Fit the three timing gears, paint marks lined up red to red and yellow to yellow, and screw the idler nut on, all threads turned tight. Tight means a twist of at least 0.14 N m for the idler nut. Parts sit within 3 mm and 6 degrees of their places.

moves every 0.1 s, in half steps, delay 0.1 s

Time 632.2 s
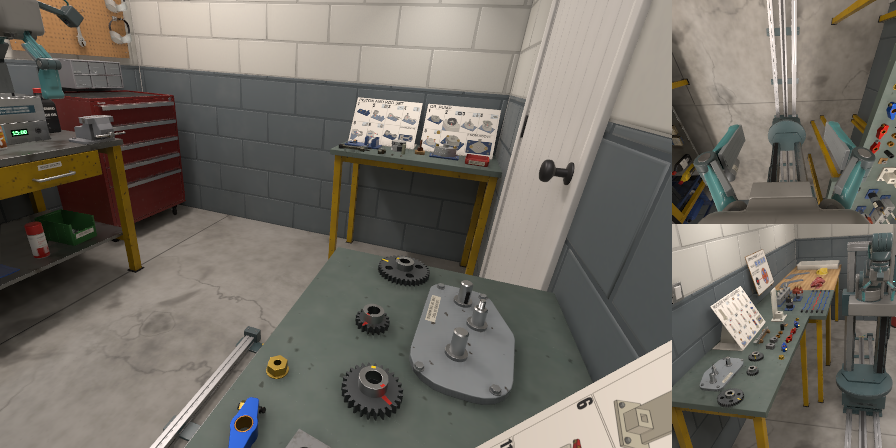C523 R381515393500600500595500468096e374468371

hold
B503500500
B512500500
B525500500
B538500500
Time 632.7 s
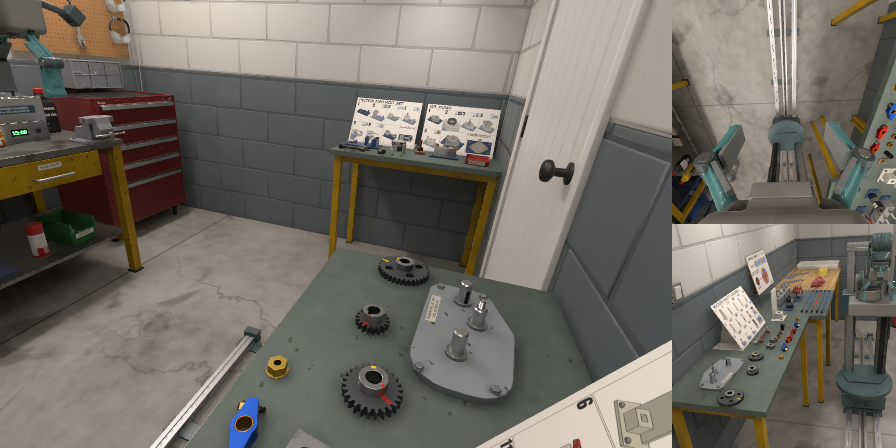C523 R382514395500600500595500468096e375468373

B548500500
B556500500
B563500500
B567500500
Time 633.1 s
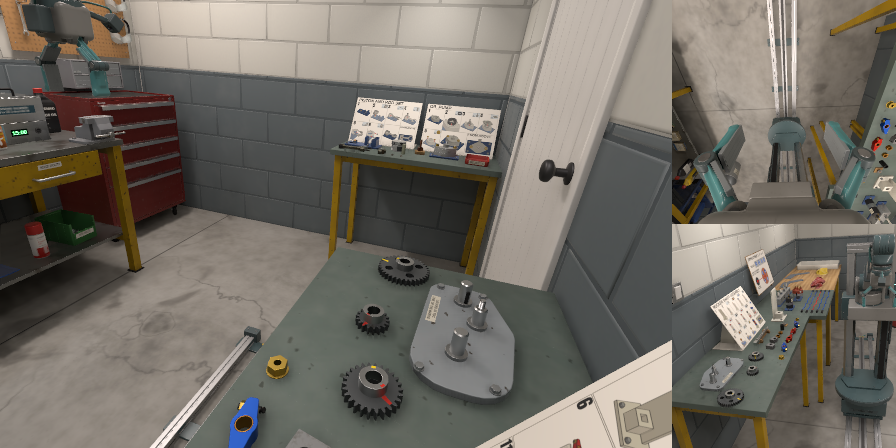C523 R389514415500600500595500468096e381468390

B569500500
B568500500
B564500500
B558500500
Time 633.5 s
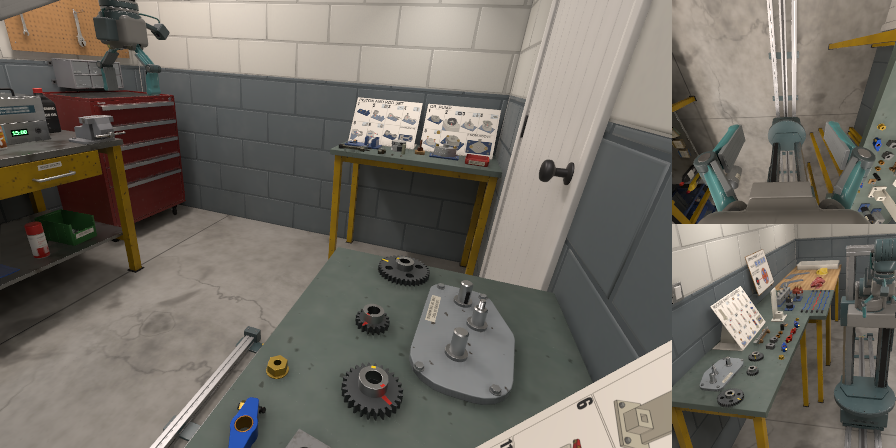C523 R398515442500600500595500468096e390468417

B550500500
B540500500
B528500500
B516500500
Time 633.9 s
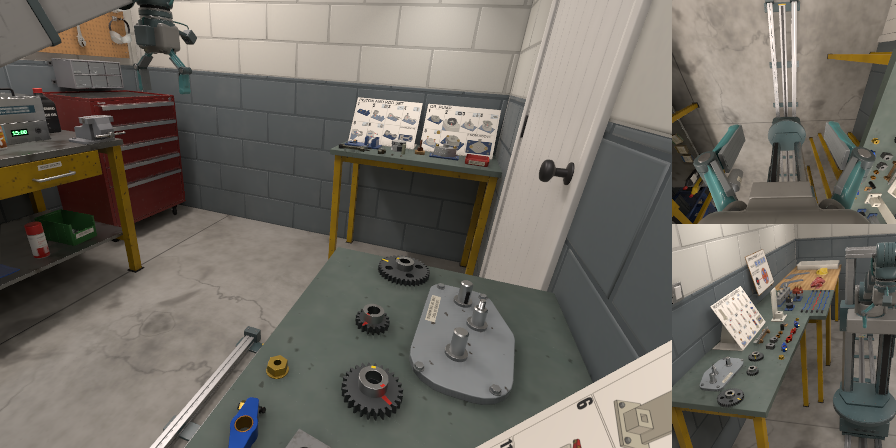C523 R404515461500600500595500468096e396468437

hold
hold
hold
hold
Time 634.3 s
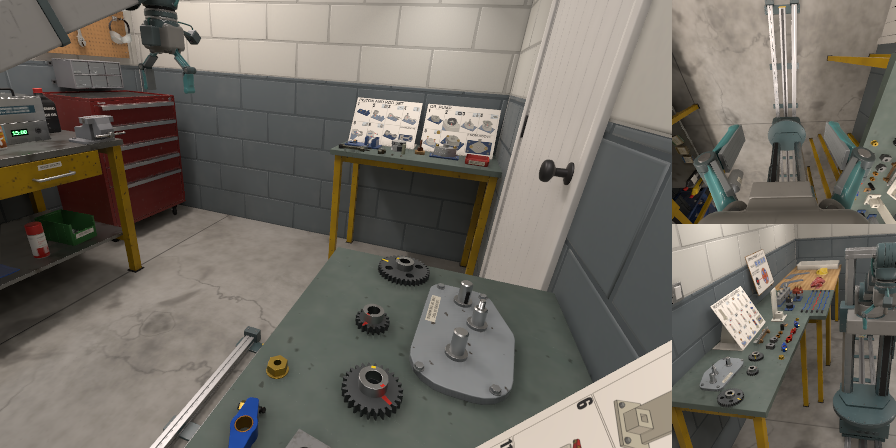C523 R405514463500600500595500468096e398468441

hold
hold
hold
R514506490500504500462
R530512476500508500500
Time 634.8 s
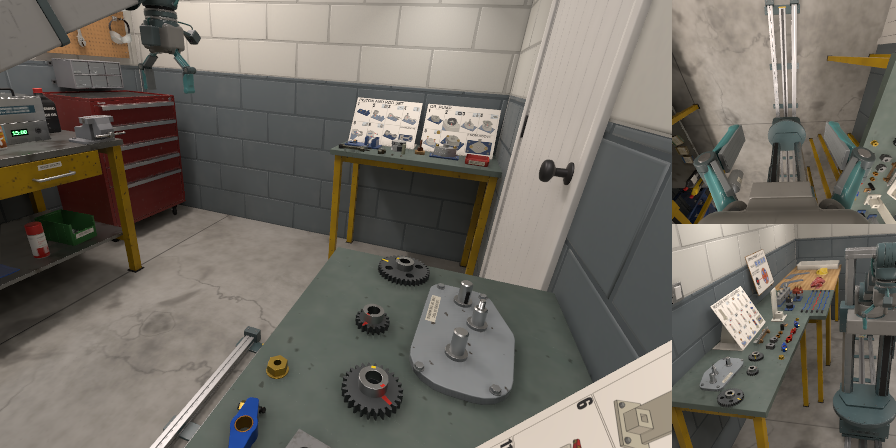C523 R405515463500600500595500468096e398468441

R561524452500516500500
R587534432500520500500
R607542417500526500500
R615544410500528500500
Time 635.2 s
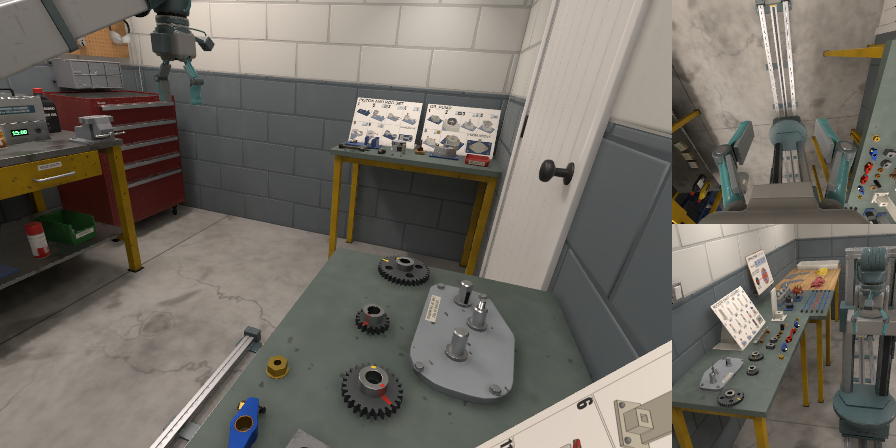C523 R416519454500600500591500459070e405471435

R618546406500528500500
R618546406500528500500
R618546406498528499500
R618546408499528498500
